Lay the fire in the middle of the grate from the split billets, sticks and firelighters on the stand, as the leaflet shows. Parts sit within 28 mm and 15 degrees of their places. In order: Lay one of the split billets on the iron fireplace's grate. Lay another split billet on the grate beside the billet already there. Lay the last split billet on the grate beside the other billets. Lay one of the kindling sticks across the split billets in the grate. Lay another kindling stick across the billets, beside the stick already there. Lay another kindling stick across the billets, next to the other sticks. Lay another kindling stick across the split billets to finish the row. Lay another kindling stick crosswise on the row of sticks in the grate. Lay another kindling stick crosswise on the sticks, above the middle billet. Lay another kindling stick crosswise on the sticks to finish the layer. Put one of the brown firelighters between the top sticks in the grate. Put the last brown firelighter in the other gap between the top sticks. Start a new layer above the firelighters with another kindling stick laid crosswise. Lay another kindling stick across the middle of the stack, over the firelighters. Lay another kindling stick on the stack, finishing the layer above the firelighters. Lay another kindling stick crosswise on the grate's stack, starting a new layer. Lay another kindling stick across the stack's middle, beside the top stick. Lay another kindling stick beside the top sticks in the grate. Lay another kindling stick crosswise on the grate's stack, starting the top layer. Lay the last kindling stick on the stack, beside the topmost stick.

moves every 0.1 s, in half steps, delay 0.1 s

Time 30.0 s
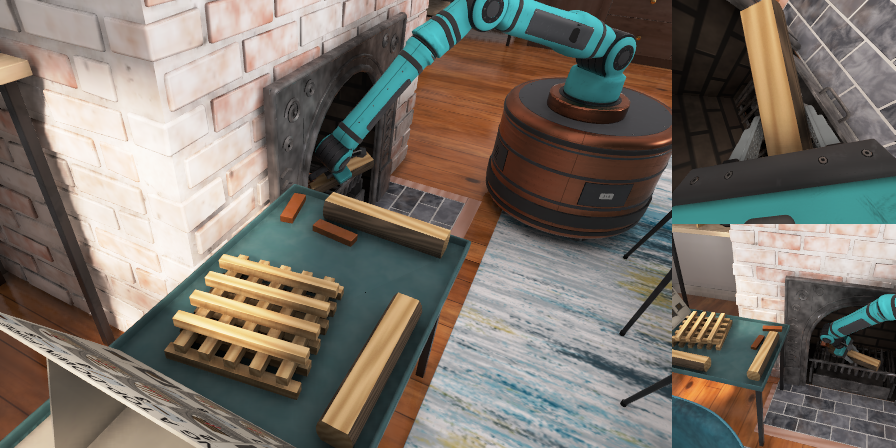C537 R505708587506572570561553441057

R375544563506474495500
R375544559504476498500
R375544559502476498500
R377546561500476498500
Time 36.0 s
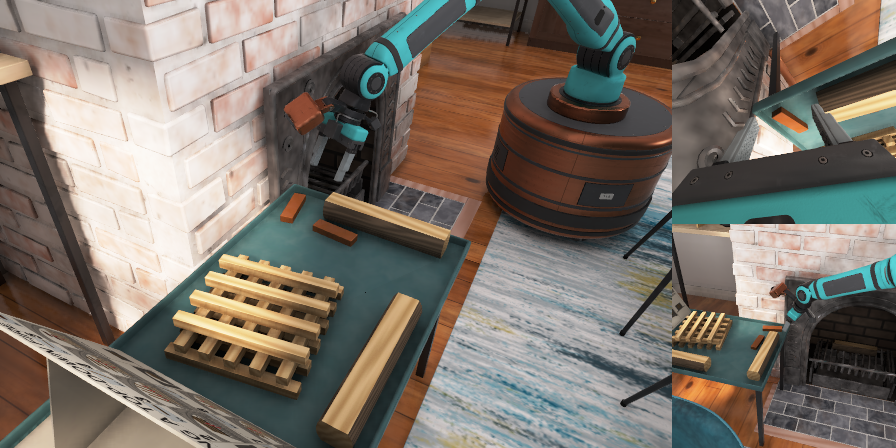C537 R498646486464589471568504427074

R465478356461514509500
R468484362463512509500
R473490374465510509500
R480494405472508506500
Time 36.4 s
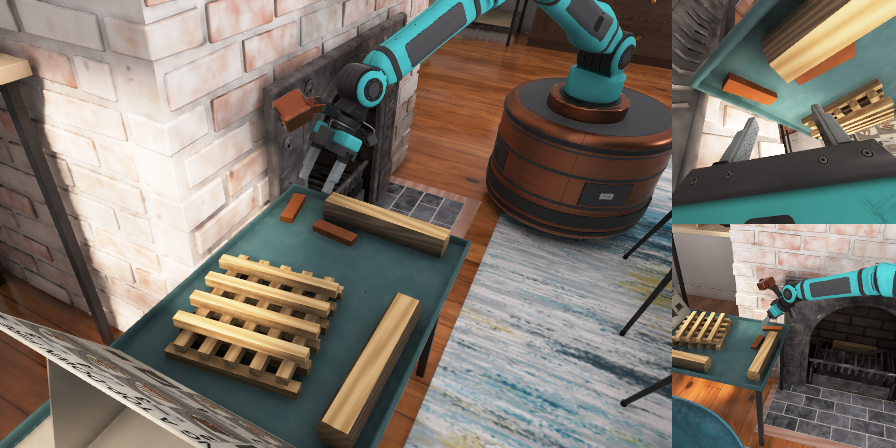C537 R493642463457579457562491422074

R489496445
hold
hold
R502502498498500502500
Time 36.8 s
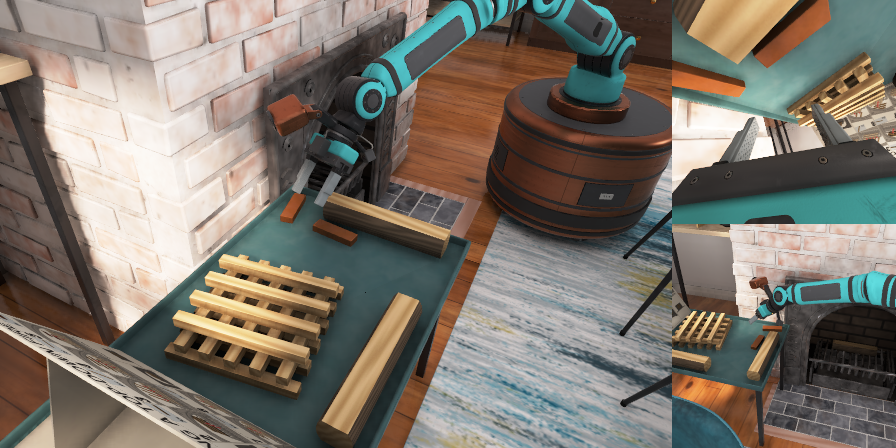C537 R491641454455574451560485422074

hold
hold
hold
B501500501
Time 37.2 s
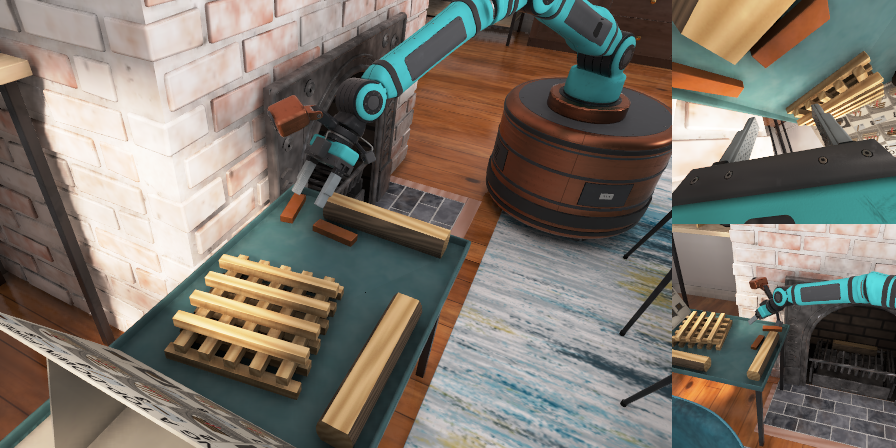C537 R491642453454574450560485422074

B505498508
B514495522
B525492538
B535489550
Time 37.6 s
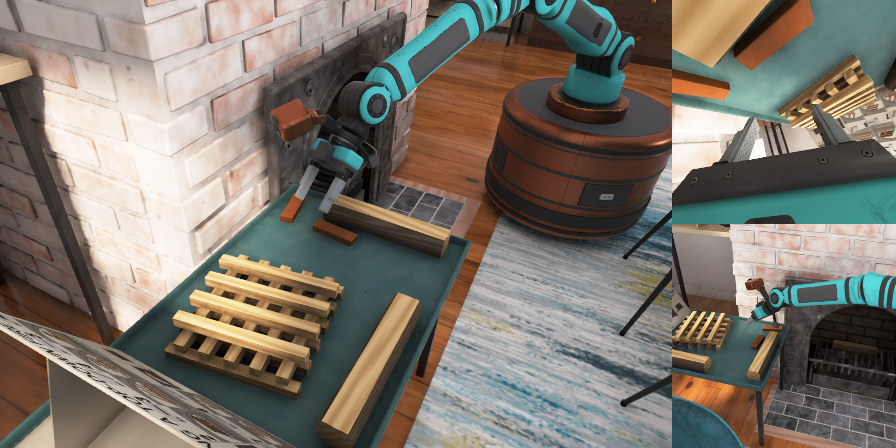C537 R497642440457574448564484425074

B541487560
B545486566
B546486569
B545486567
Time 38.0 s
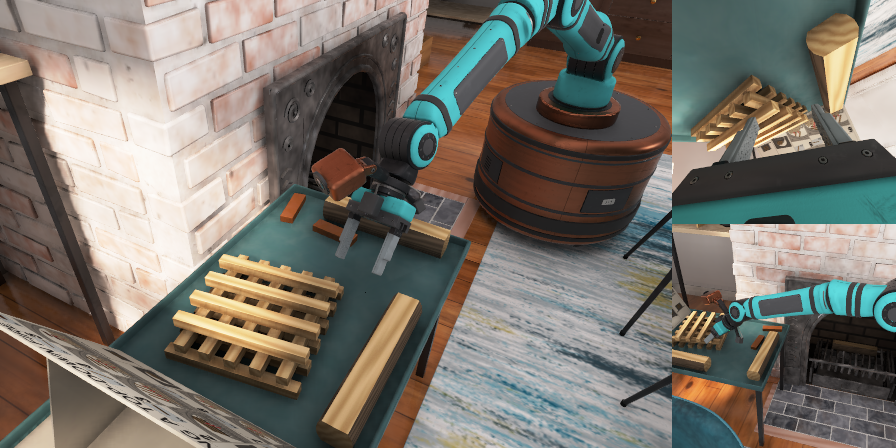C537 R524642390467574441577484438074

B540488560
B533490551
B525493539
B515496524
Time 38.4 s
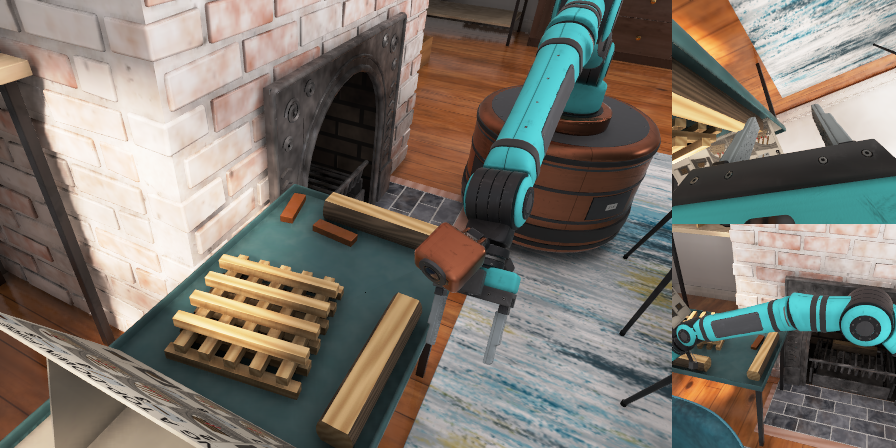C537 R558642349477574436586485451074

hold
hold
R500498502
hold
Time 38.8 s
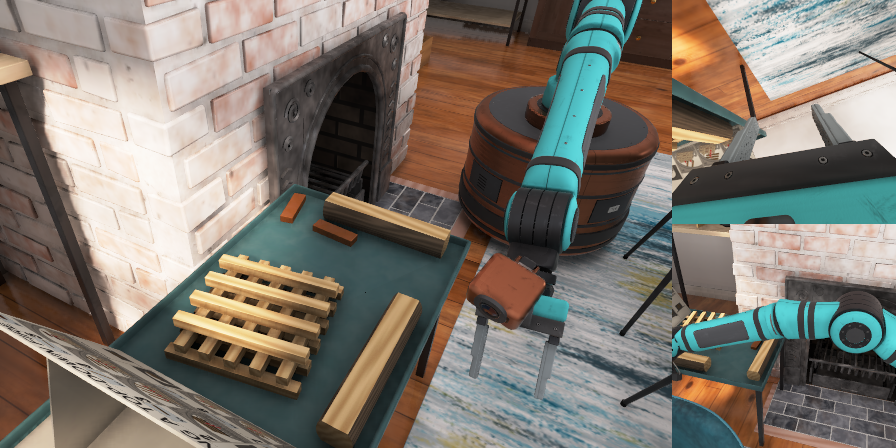C537 R564641343479574436587485454074

hold
hold
R475500514
R448500527
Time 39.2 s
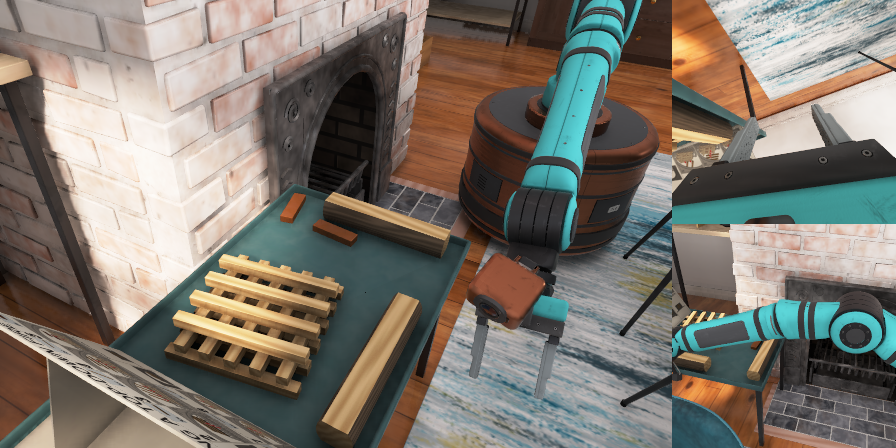C537 R564642343479574436587485454074

R415500544
R400500551502500502500
R389498558
R387500560500498502500
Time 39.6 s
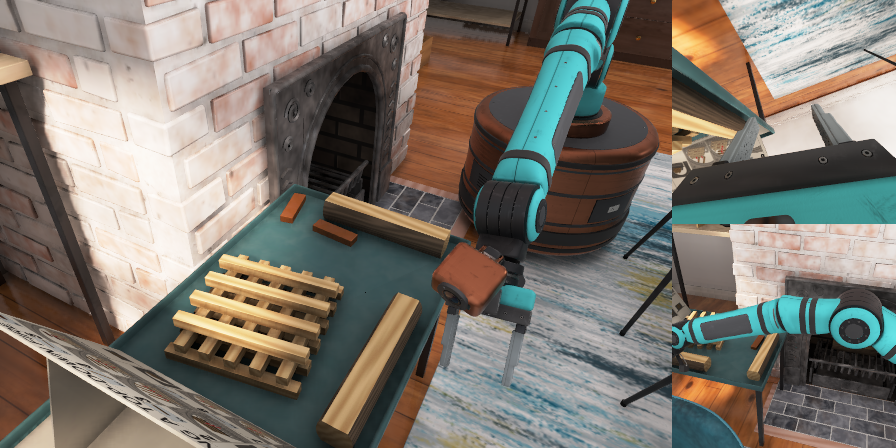C537 R549642350479574436587485454074

R385500562
R391504560
R408510550
R429516540
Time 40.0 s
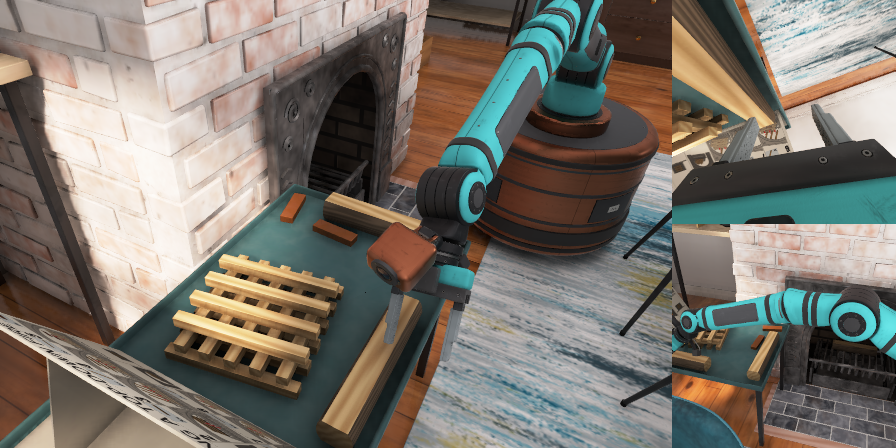C537 R531642359479574436588485454074

R458518526
R477516516
hold
hold
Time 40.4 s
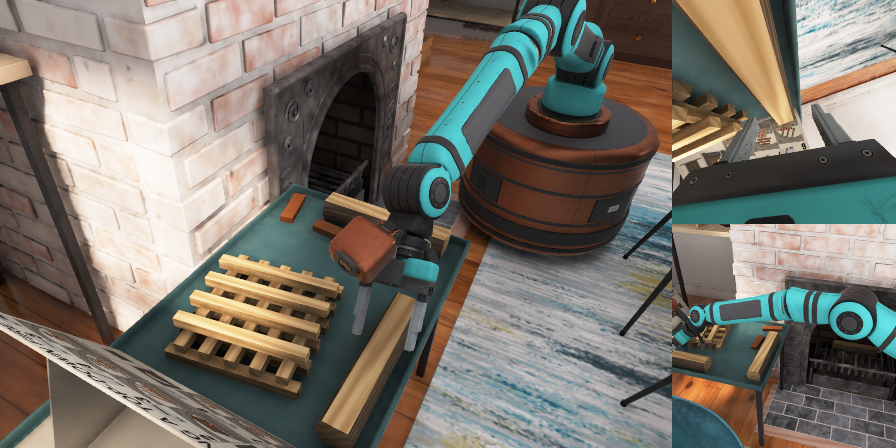C537 R523645364479574436588485454074

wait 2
R502500500
hold
R500512500498500498500
R498536498498502498500
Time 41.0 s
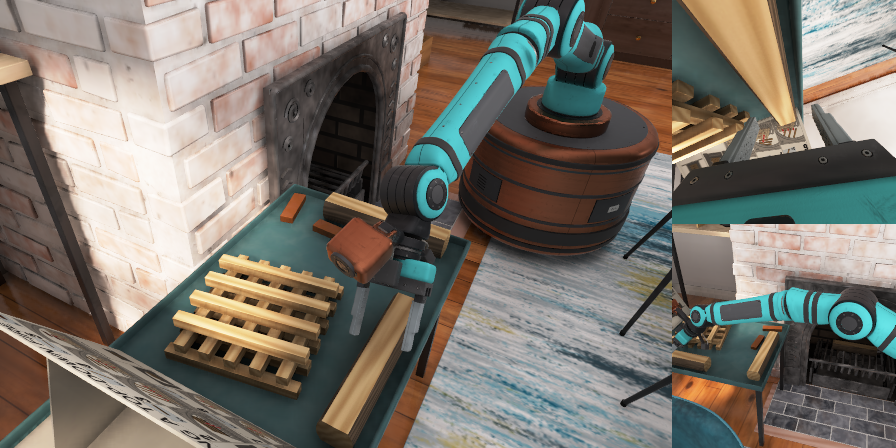C537 R523645364479574436588485454074

R498558498
R500570498
R502566500
R502554502
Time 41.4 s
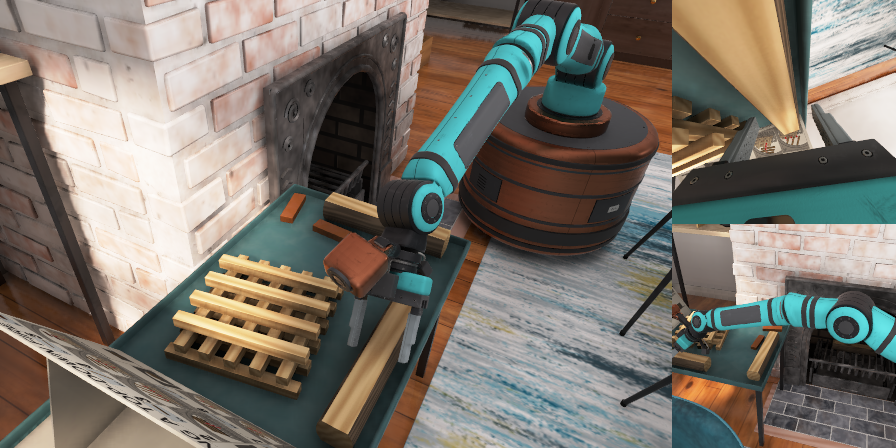C537 R522654363479573435587484454074

R502536502
hold
hold
hold
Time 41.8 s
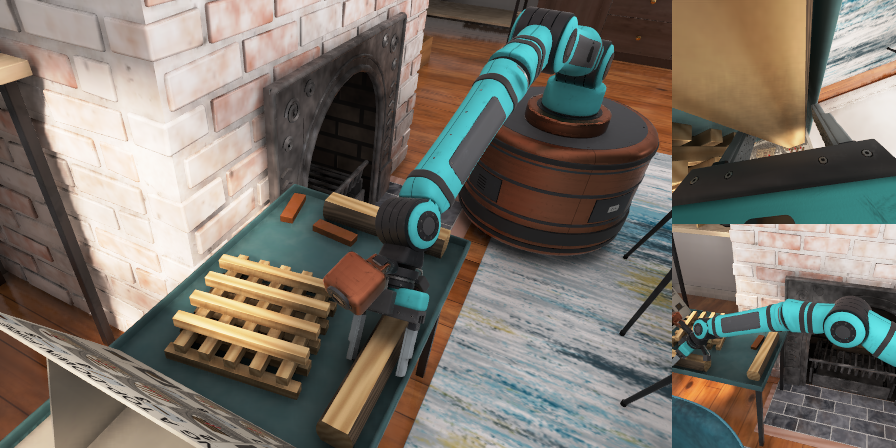C537 R522660363479573435587484454074

R502500500500500500470
hold
hold
R502500502
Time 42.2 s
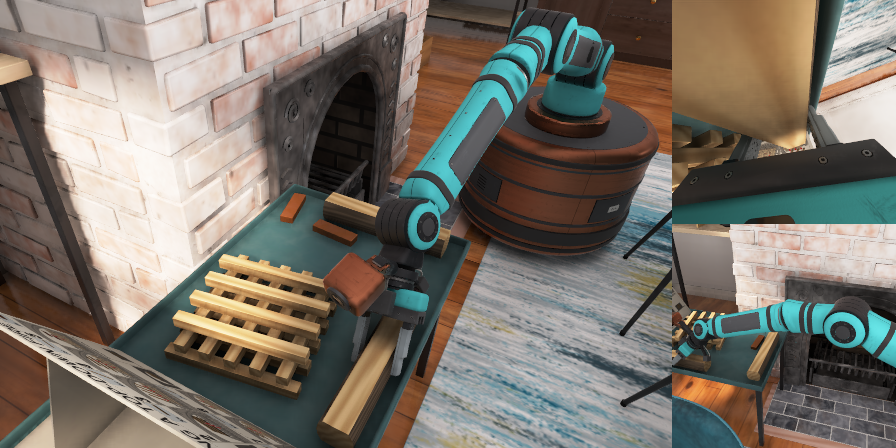C537 R522660363479573435587484454057

R502490502
R502472502
R503444508502502500500
R508414521504508500500
R516398547508516497500
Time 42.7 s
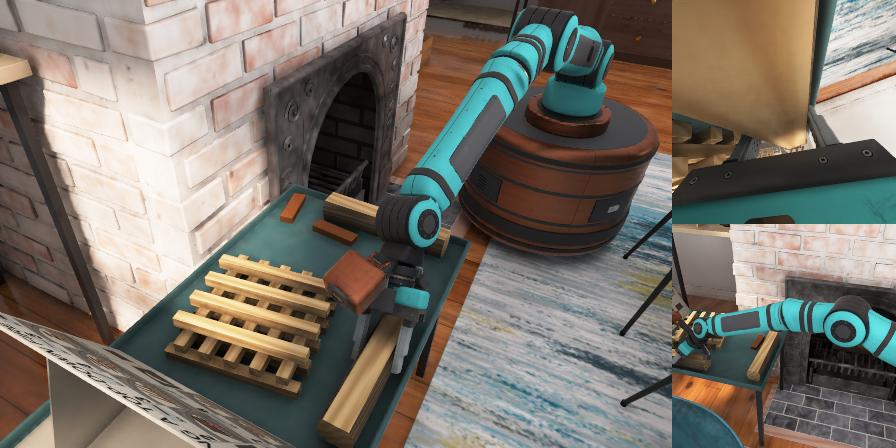C537 R522656364479574436587484453057

R527398574512526495500
R533408600516534495500
R539420619518540494500
R540434631518544494500
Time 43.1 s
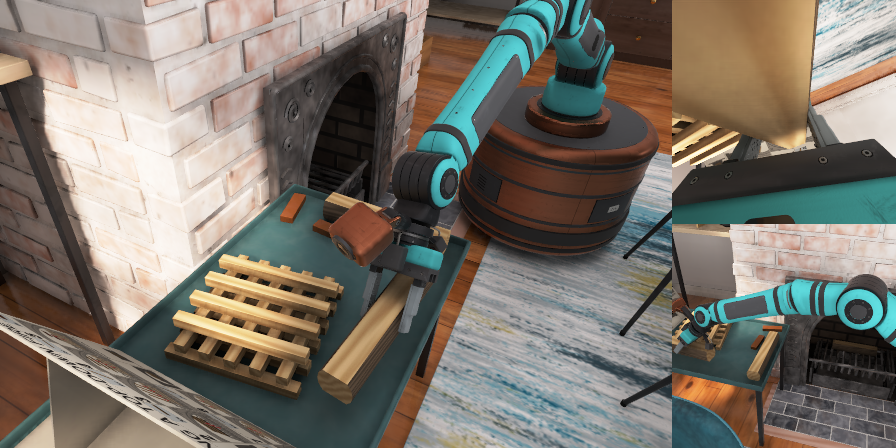C537 R526640376472578445578485440057

R540446637518548496500
R536460639516550497500
R534468640516550499500
R530478638514550501500
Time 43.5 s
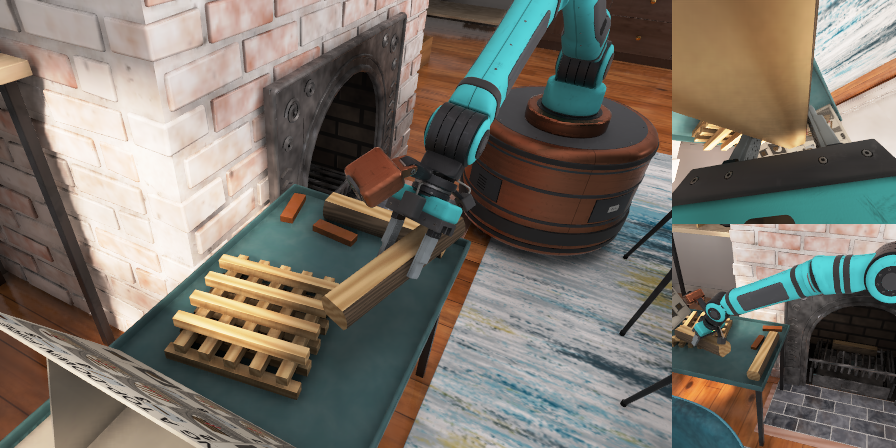C537 R532632398461584461559490420057

R526484636512550503500
R524490632510550505500
R522494633510550505500
R519498631509550507500
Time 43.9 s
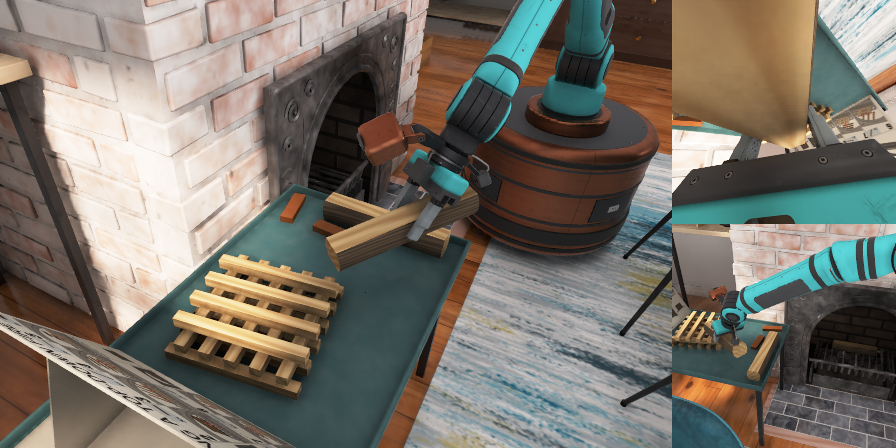C537 R536630420451585479534495406057

R517500631509550507500
R515504629507550507500
R513506631507550507500
R512512633505550506500
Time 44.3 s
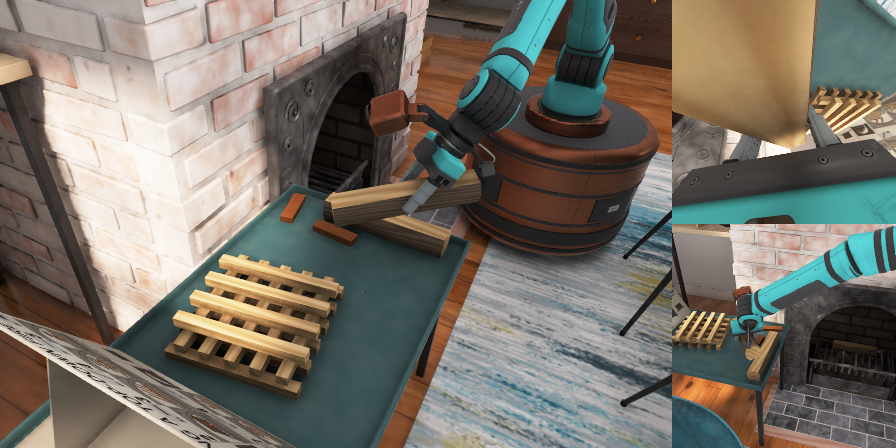C537 R538630441445583497505500400057

R508516636502552504500
R504524638500552500500
R502534638500550496500
R496548637497548492500
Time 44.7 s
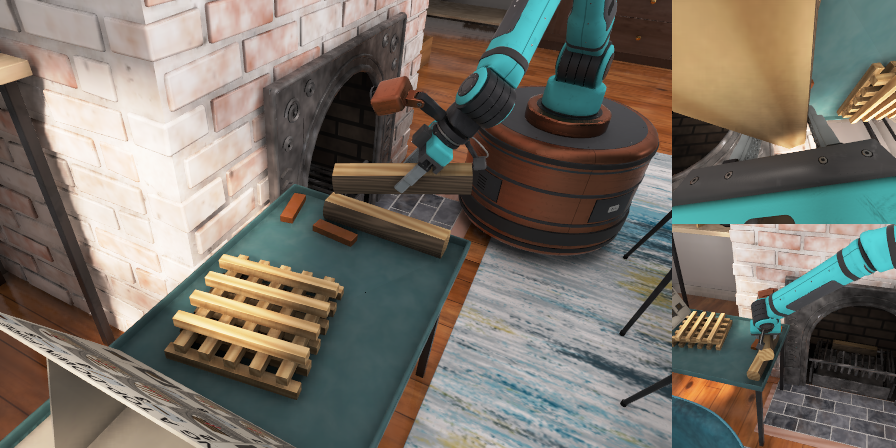C537 R539633464445582513476500403057

R491566631493546487500
R485582624488542481500
R480592614486538479500
R475600609484536477500
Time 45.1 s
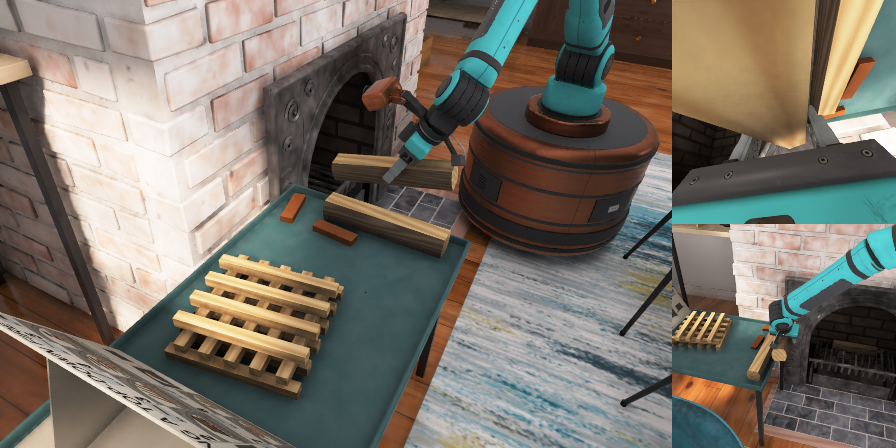C537 R536644485457588522452499412057

R475602601482534477500
R474598595482530479500
R477588582484526483500
R481566562489520487500
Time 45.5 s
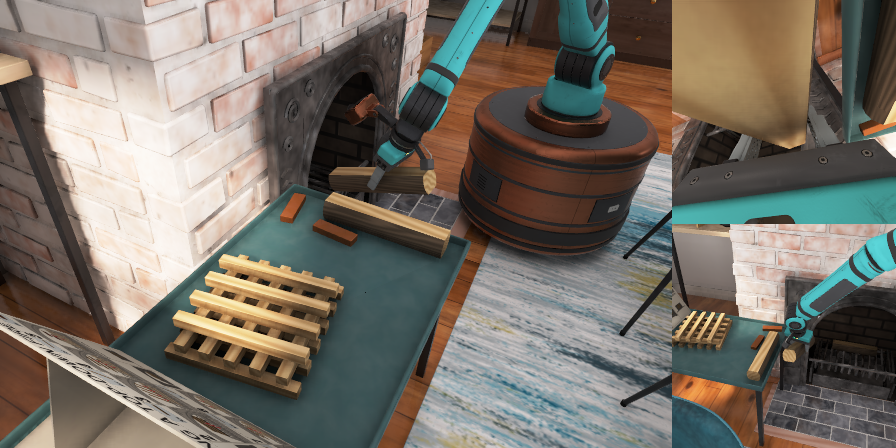C537 R532662501473594519436498423057

R489536537493512493500
hold
hold
hold
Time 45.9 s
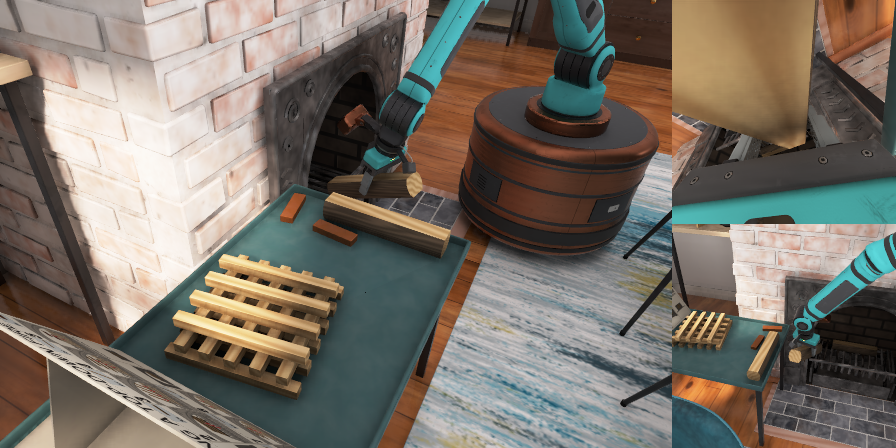C537 R530668507479596517431498428057

R502498500
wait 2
R502496498
hold
R504496498
hold
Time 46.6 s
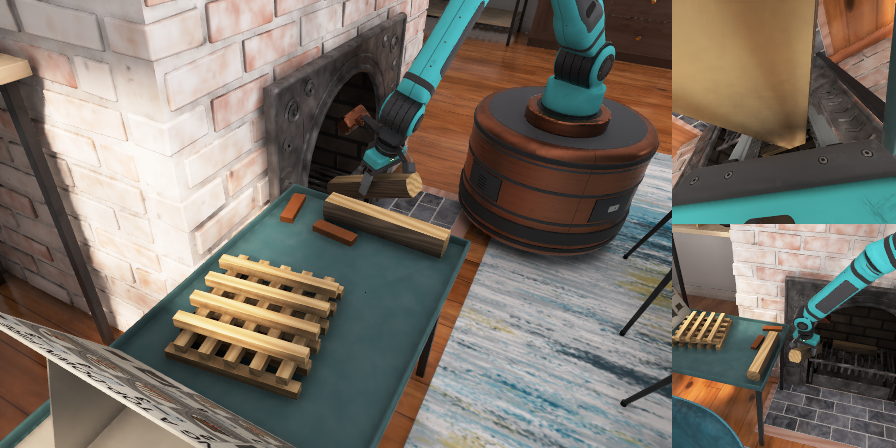C537 R530668507479596517431498428057

hold
hold
B499501501
B492505501
B480513501
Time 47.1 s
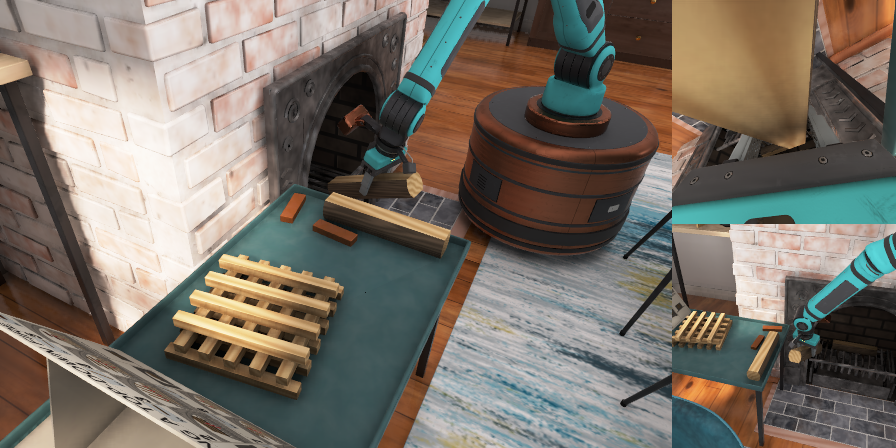C537 R531668507479596517431498428057

B468521501
B460527502
B459530503
B466527503
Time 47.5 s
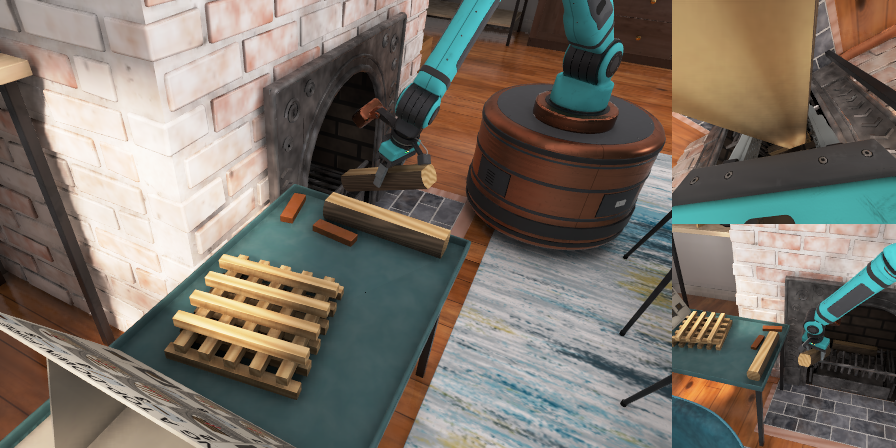C537 R544667518478596517431497428057

B477518502
hold
hold
hold
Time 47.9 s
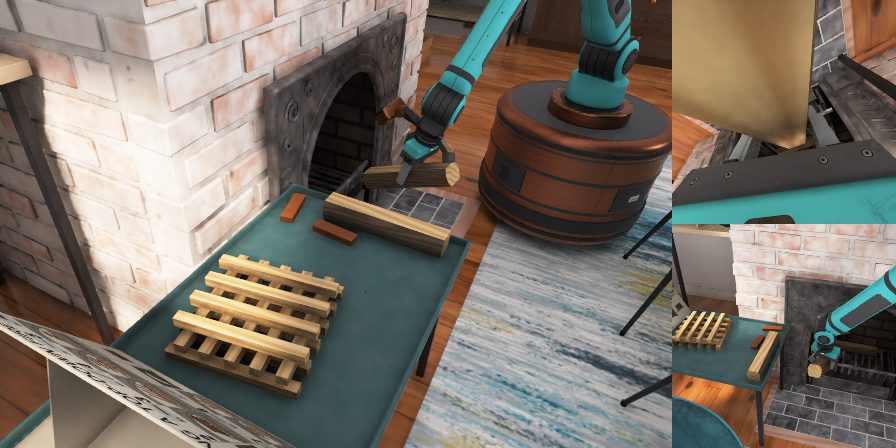C537 R554668521478596517432498427057

hold
hold
hold
hold
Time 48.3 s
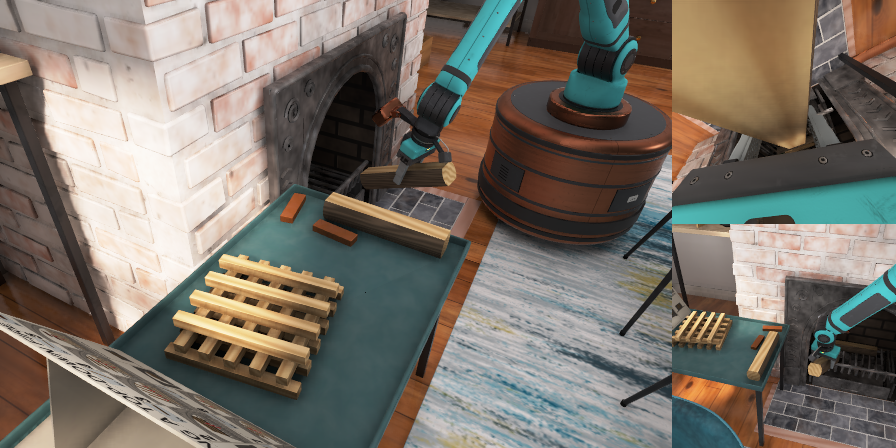C537 R553668521479596517431498427057

R480510524504510504500
R456526550508520505500
R433542578513530509500
R420550591515536513500
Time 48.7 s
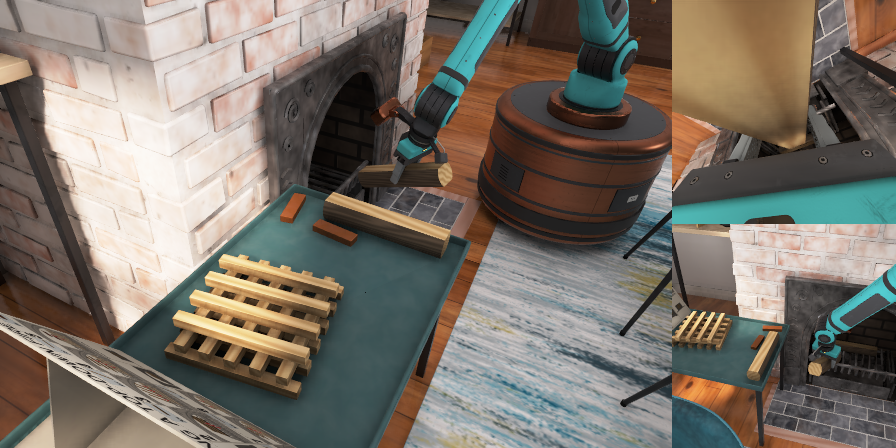C537 R549671526479595521427499432057

R412552600517540515500
R409554602518540517500
R409554604518540517500
R409554604518540519500
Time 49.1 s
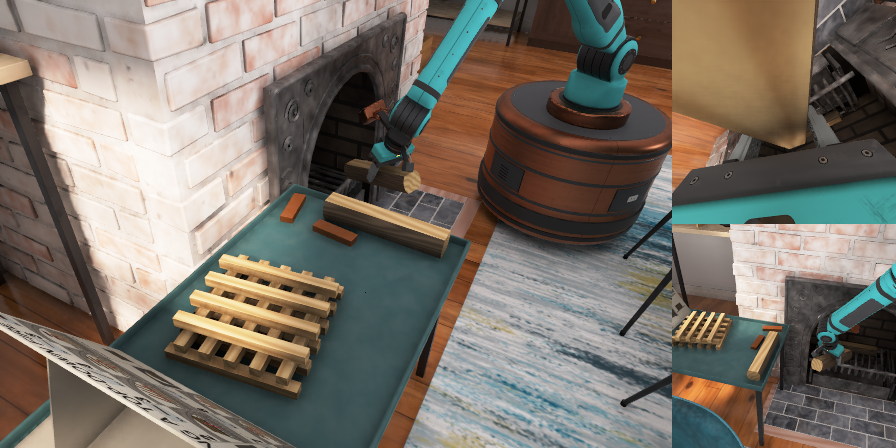C537 R534680542478591535413498450057

R409554606518542521500
R411554606518542523500
R411556604518540523500
R411556604518540523500
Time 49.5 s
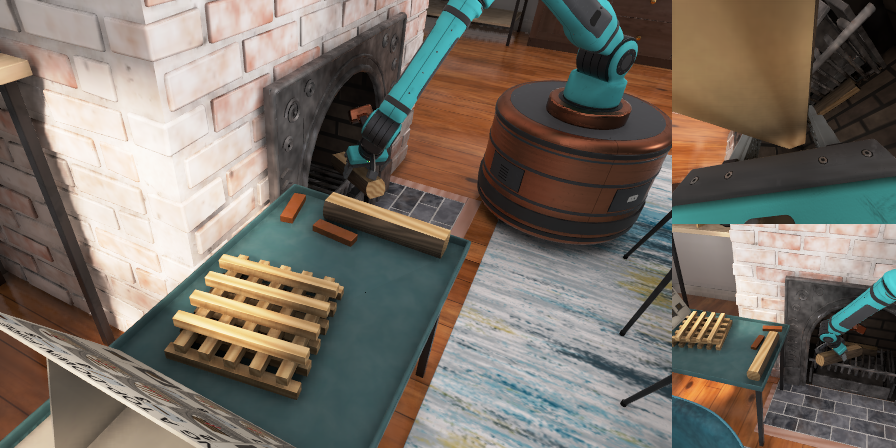C537 R519690560478584549404492472057

R411556602520540522500
R411556604520540524500
R412558600520540524500
R412558598518542523500
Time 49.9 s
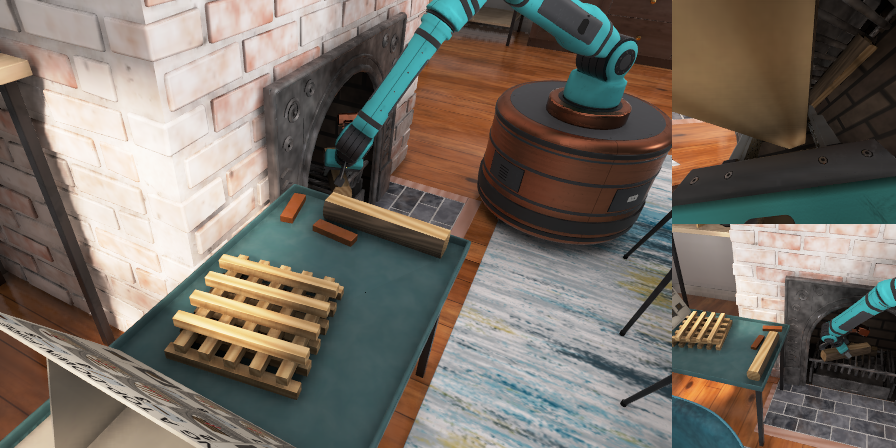C537 R504700577481576563402482493057

R412562590518542521500
R413566586518544517500
R417578580515544513500
R422588577511544507500
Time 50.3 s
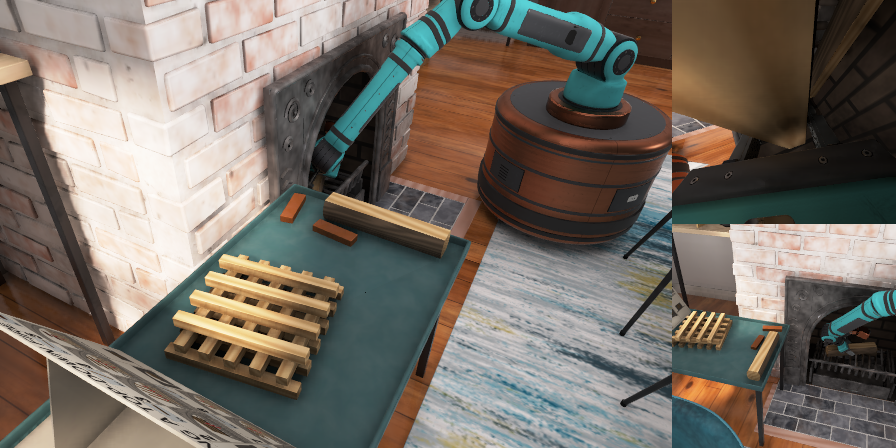C537 R489710591491568573406471515057

R430596576500540504500
R438598574492536501500
R451592560488528499500
R466584545488518499500
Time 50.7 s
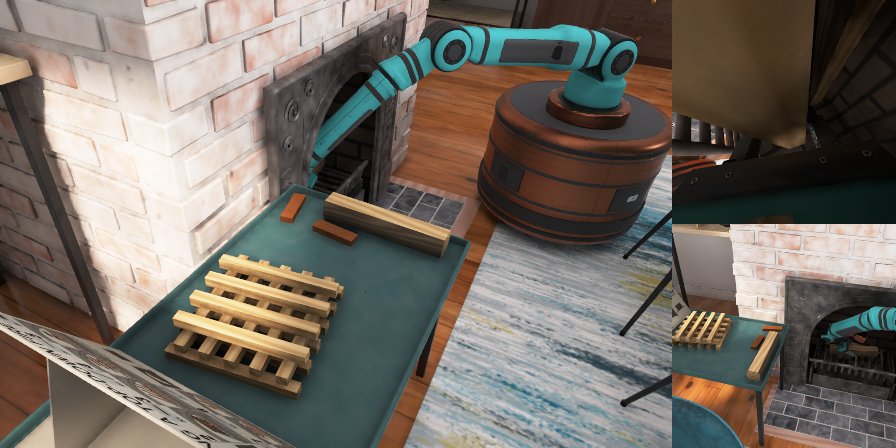C537 R477726604508568573412470537057

R480564526492510501500
R491548515494504503510
R497528506498502502509
hold
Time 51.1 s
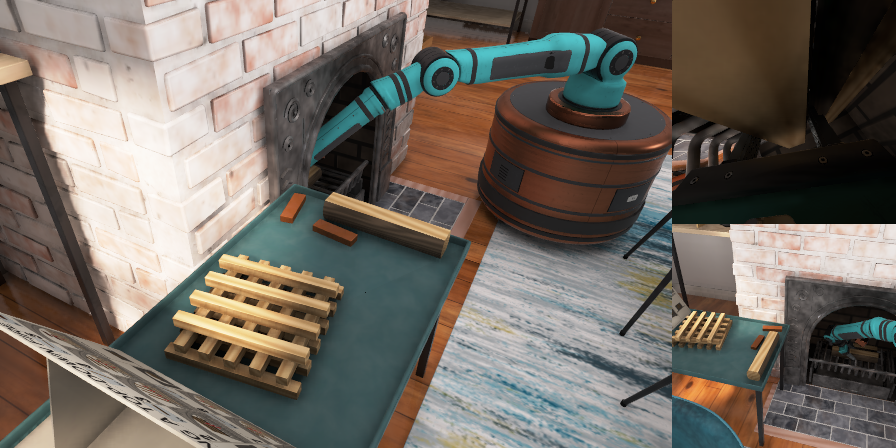C537 R473737608512571569415472544067

R502510500
hold
hold
R502500498
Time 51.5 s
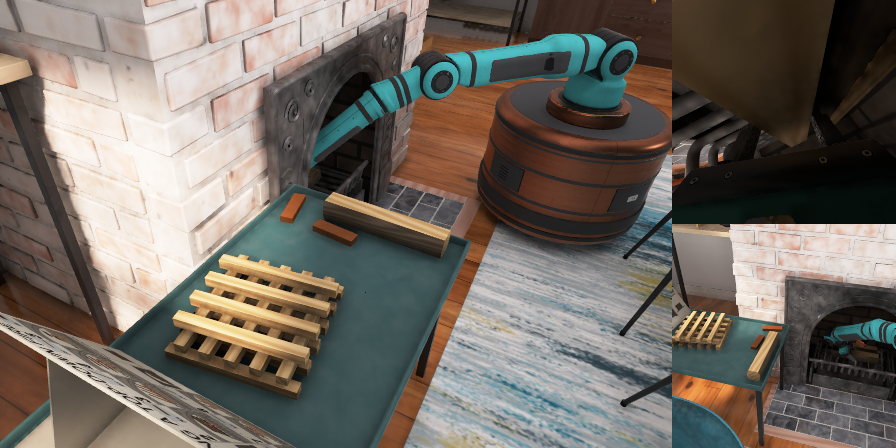C537 R473738609512571569415471544067

R499488486
R498470472
R502442458502498498500
R514418449506496495500
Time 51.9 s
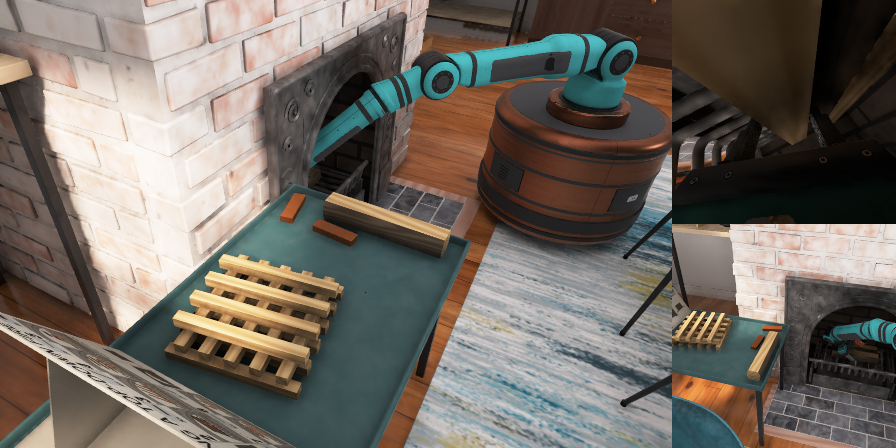C537 R473735605513571569415472544066

R533410445509488493500
R551412443511482493500
R566428452509474493500
R575444461505470494500
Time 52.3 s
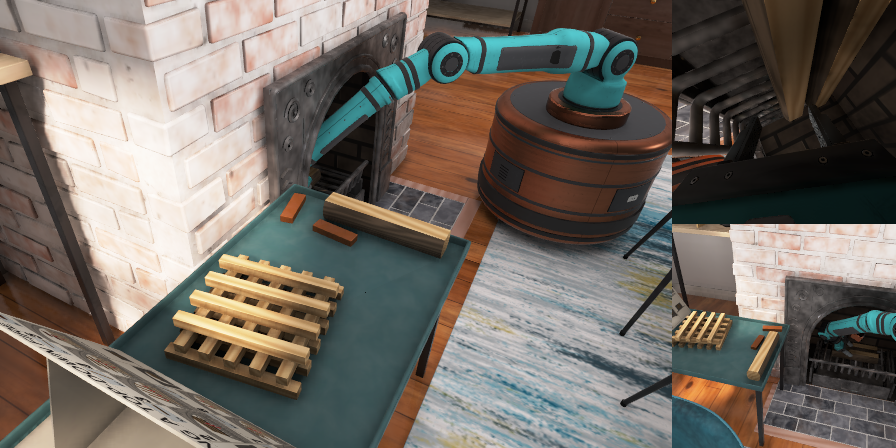C537 R480720596508566574410473535066

R558466477501476494500
R535482487
hold
hold
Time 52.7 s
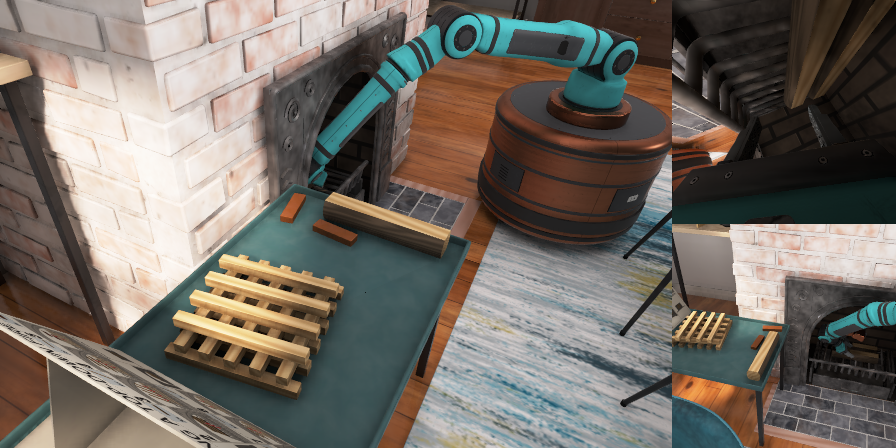C537 R487716593502566575406475525066

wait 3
R500500502
R498500502
hold
R498500500
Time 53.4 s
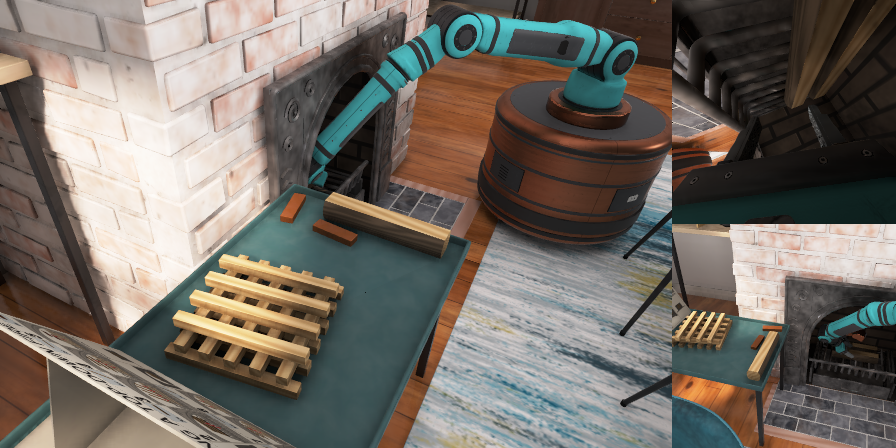C537 R487716593502566575406475525066

hold
hold
hold
R529488487499488494508
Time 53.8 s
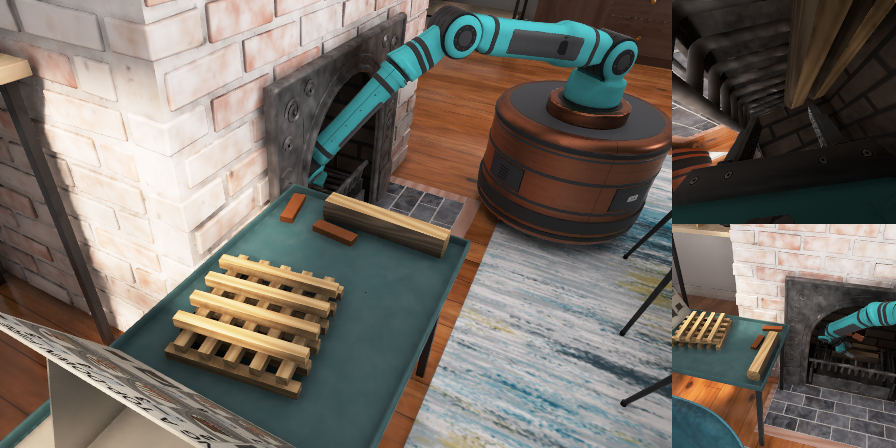C537 R487716593502566575406475525066

R558476473499476488500
R584458449498466482500
R592444430498462480500
R591436412498462478500
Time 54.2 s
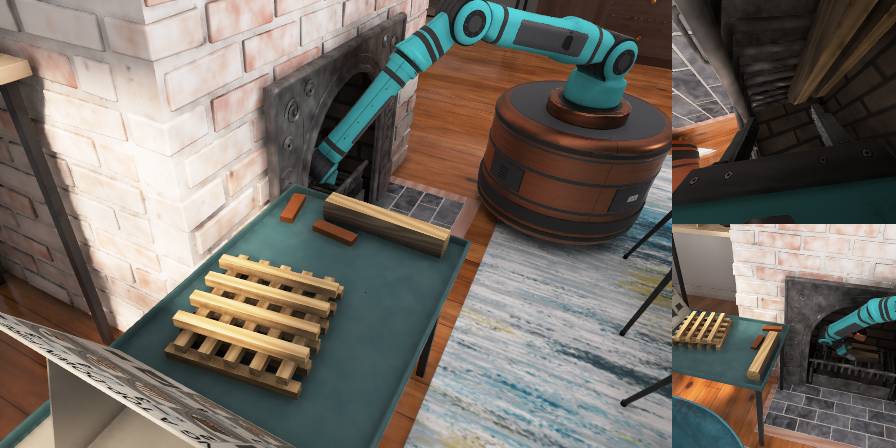C537 R498711586496566575402483509074

R584432402500464480500
R575430395500466480500
R571428389500468482500
R564424388501468484500
